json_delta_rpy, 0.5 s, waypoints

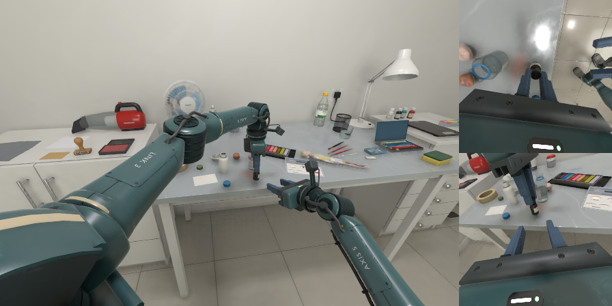R 594 223 63, 44 83 -35, 88 -47 0, 44. L 645 328 66, 3 -5 -100, -82 -58 1, 18. Camera 103 54 457, 70 52 -48, 59 -80 0

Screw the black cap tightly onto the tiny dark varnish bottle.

{"right": {"position": {"x": 0.8, "y": -0.4, "z": -0.4}, "rotation": {"roll": 0.0, "pitch": 0.1, "yaw": -0.2}}, "left": {"position": {"x": 0.0, "y": 0.0, "z": -10.0}, "rotation": {"roll": -0.1, "pitch": -0.1, "yaw": -0.2}, "grip": 0.00}}
